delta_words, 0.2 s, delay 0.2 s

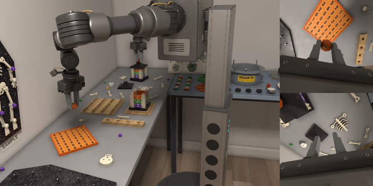R -28 466 1791, 0 100 0, 75 0 -66, 34. L -312 463 1070, -8 100 6, 56 0 83, 29. Base. Camera 655, -2 37 93, 100 5 0

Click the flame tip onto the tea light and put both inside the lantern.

R right 2 tipaway 0 L right 1 up 1 tipaway 0 close 29 B500500590
